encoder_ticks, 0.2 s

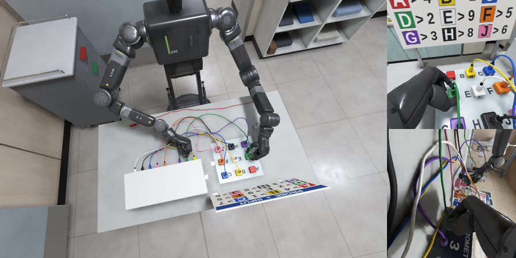R joints 58 42 -92 97 -4 -18 5, 542 -89 44, 84 -1 -55, 0 100 0, 0, tips 15 38 125, 16 54 126, 6 43 73, -10 41 64, -21 39 58. L joints 33 25 -11 72 48 -57 19, 614 255 53, 9 -54 -84, -98 -18 0, 12, tips 15 -28 124, 15 -67 125, 6 -43 74, -10 -40 66, -21 -39 60. Torso joints 351. Base. Camera 770 -48 1003, -36 3 -93, 19 98 -5
2711,2527,1002,3150,2001,1841,2102,0,15,38,125,16,54,126,6,43,73,-10,41,64,-21,39,58,2422,2330,1917,2864,2595,1397,2270,12,15,-28,124,15,-67,125,6,-43,74,-10,-40,66,-21,-39,60,351,0,0,2048

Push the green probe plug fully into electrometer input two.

2714,2523,1000,3142,2004,1846,2101,0,16,52,120,18,40,121,6,43,70,-10,41,61,-20,39,55,2422,2329,1917,2863,2595,1397,2269,12,16,-27,124,15,-66,125,6,-43,74,-10,-40,66,-21,-39,59,351,0,0,2048
